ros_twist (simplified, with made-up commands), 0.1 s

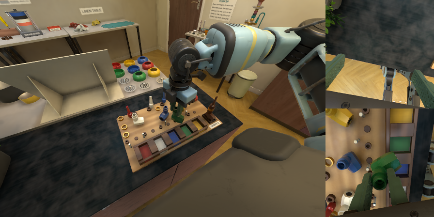R 446 -222 141, 0 0 -100, -98 -18 0, 25. L 438 271 262, 0 0 -100, 0 -100 0, 110. Base. Head -29 48. Camera 221 -38 467, 59 -32 -74, -48 -88 0

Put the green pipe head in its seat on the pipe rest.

right_twist: {linear: {x: -0.093, y: -0.075, z: -0.071}, angular: {x: 0.00, y: 0.00, z: -1.32}}
right_gripper: {position: 0.000}
left_twist: {linear: {x: 0.000, y: 0.000, z: 0.000}, angular: {x: 0.00, y: 0.00, z: 0.00}}
left_gripper: {position: 0.110}
cmd_vel: {linear: {x: 0.000, y: 0.000}, angular: {z: 0.00}}
head: {pan: 0.00, tilt: 0.00}
